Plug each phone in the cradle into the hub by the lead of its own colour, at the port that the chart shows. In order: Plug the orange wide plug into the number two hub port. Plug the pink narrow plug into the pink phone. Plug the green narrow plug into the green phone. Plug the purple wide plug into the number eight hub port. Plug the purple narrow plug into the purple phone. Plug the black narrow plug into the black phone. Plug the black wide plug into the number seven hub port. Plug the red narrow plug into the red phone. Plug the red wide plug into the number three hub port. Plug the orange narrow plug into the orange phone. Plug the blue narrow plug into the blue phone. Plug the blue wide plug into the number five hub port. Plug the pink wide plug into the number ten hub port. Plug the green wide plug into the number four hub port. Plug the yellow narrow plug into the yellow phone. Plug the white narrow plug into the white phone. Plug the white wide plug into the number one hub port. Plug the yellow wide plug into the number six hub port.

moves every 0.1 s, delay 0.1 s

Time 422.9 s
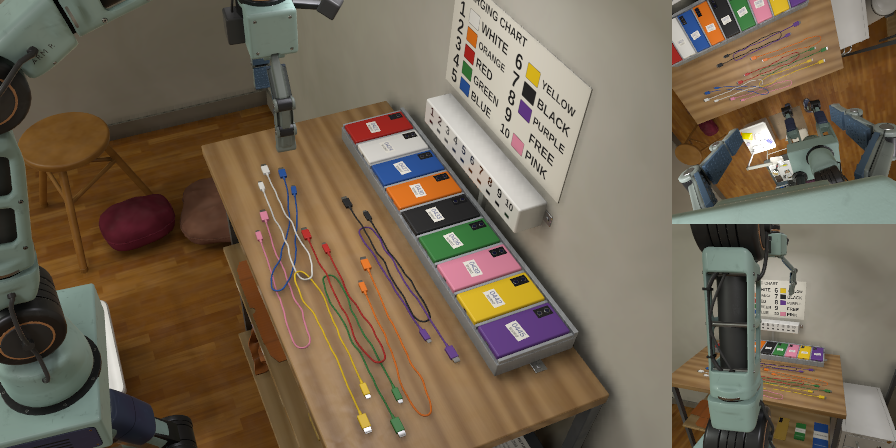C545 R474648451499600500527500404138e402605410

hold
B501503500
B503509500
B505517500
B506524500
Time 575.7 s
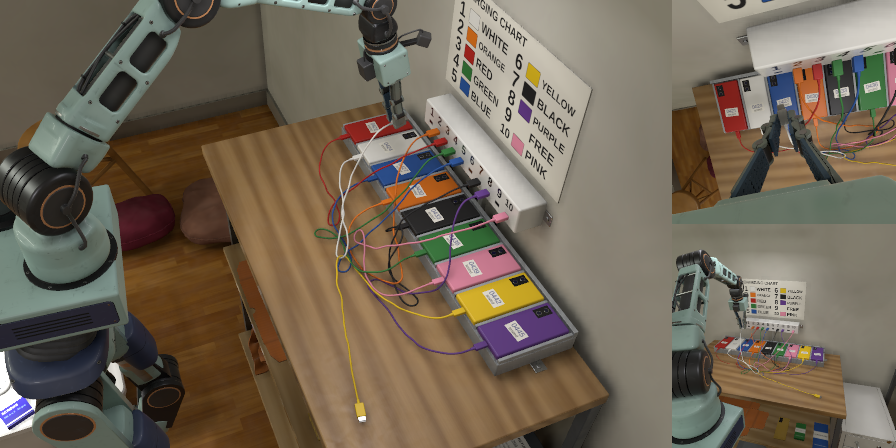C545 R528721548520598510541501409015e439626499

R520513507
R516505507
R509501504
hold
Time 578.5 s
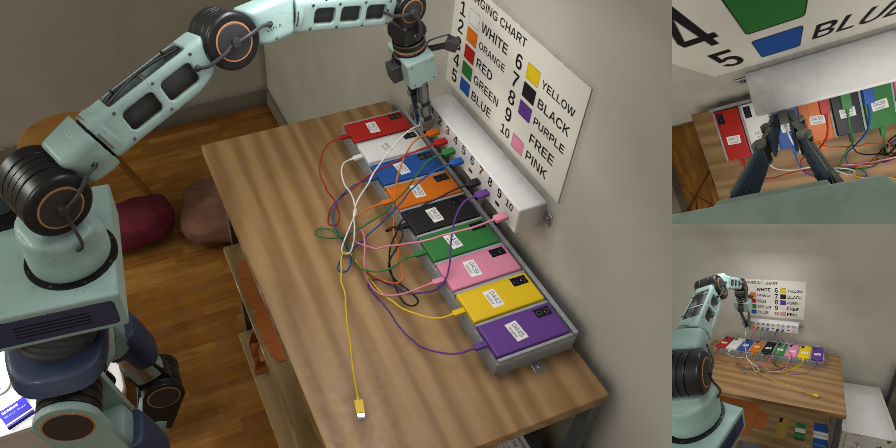C545 R541726554521597509536501407017e452647502

hold
R499499499
R498490497
R496480493500502500500
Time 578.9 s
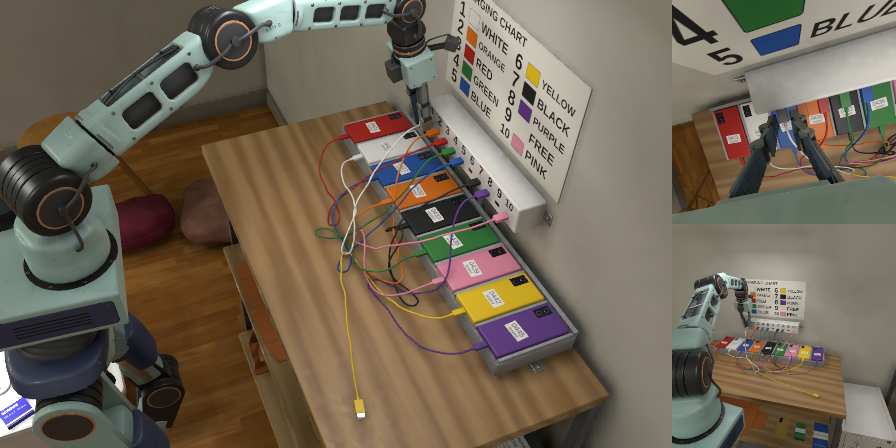C545 R541726553521597509536501407022e451646501

R492478479499505500500
R489482464499508500500
R487490450500513501500e478457488
R487498441500516501500e480463487
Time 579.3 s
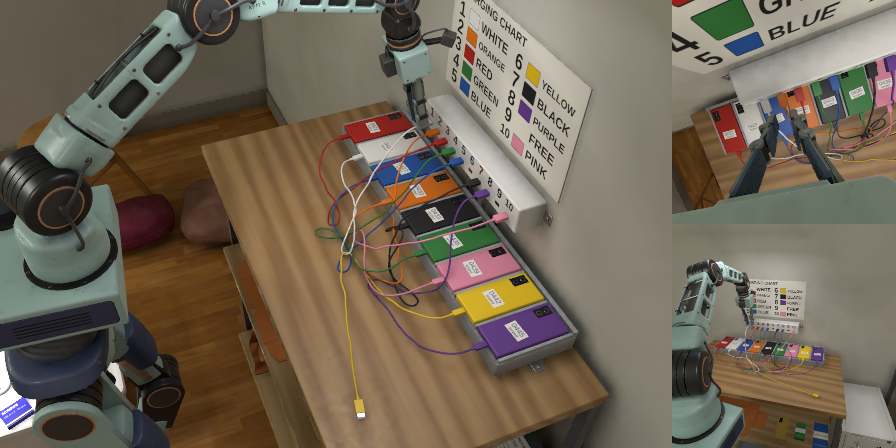C545 R537717542522597507528501404022e446634499

R487505438500518502500e483470486
R486509439500520502500
R486514439499522502500
R486517439499524502500
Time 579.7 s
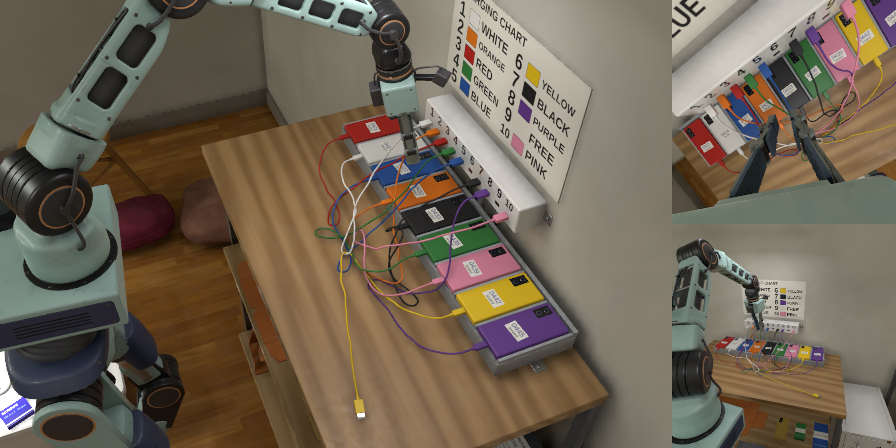C545 R531719515521598502499502400022e438619493

R487518441499524502500
R487518441500525502500
R486519441500526502500
R486518442500525502500
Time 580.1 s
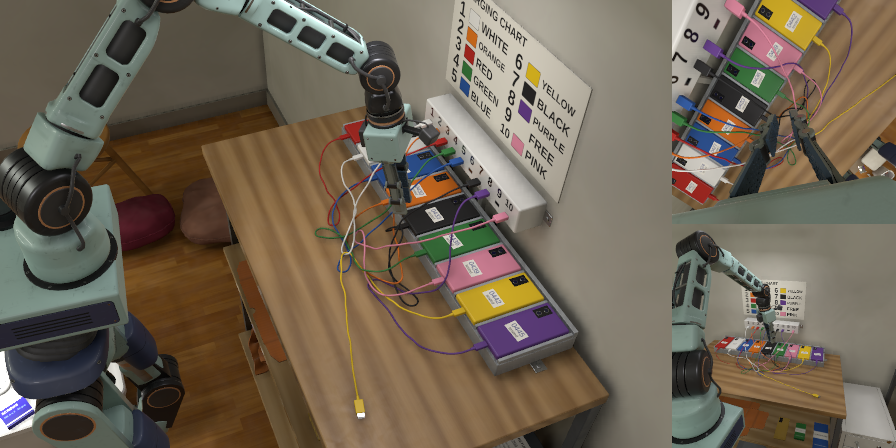C545 R525727489518598494462502407022e436615488

R486519442500526502500
R486519441500526501500
R486519441500525501500e512506493
R486518442501524501500
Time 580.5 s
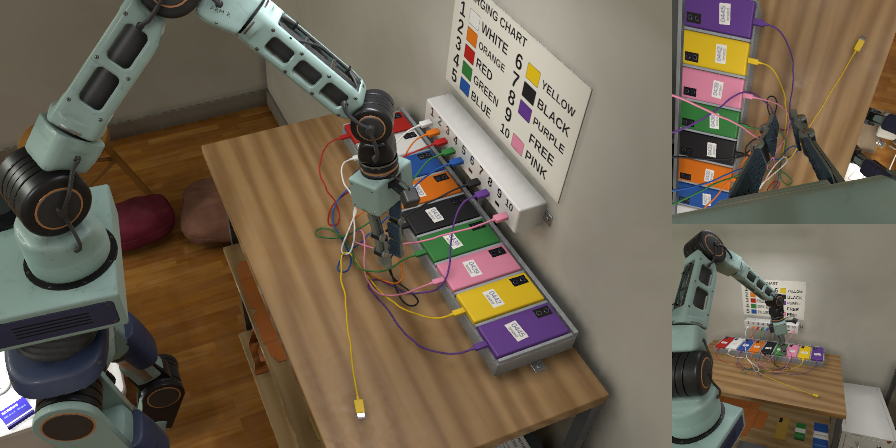C545 R519736463513599489430501429022e439615484

R486519441501524501500
R486519440500523501500
R487519442500521501500
R486518443501519501500
